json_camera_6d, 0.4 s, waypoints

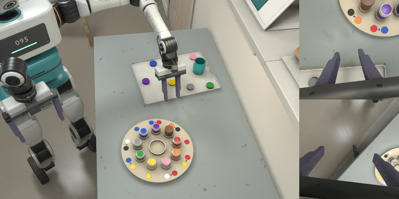R -356 90 967, -1 63 78, 79 -48 39, 128. L 103 -13 1347, 9 81 58, -94 26 -21, 48. Camera 1123, 1 -63 -78
{"right": {"position": [-0.356, 0.090, 0.967], "rotation": [-0.618, -0.613, 0.492, 0.786, -0.478, 0.392], "gripper": 0.128}, "left": {"position": [0.103, -0.013, 1.347], "rotation": [0.324, 0.527, -0.786, -0.942, 0.260, -0.214], "gripper": 0.048}}

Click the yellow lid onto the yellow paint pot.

{"right": {"position": [-0.357, 0.090, 0.967], "rotation": [-0.617, -0.613, 0.494, 0.787, -0.476, 0.392], "gripper": 0.128}, "left": {"position": [0.116, -0.107, 1.466], "rotation": [0.318, 0.477, -0.819, -0.942, 0.260, -0.214], "gripper": 0.048}}
